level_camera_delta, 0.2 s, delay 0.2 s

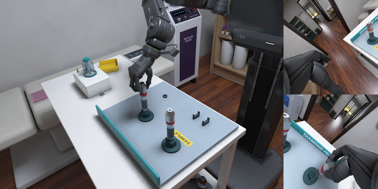R -35 389 587, -1 100 0, -84 0 -54, 18, tips 10 24 103, 21 51 104, 5 56 104, -9 36 47, -18 35 43. L 294 296 306, 0 100 0, 82 0 57, 81, tips 13 10 103, 18 -89 104, 3 -89 105, -11 -90 102, -24 -88 86. Base. Camera 540, -6 58 82, 99 10 0

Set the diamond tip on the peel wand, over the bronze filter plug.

R498504499500600502485t506520494i498494499m499488496r500500500l501499501 L500500499 B500500500
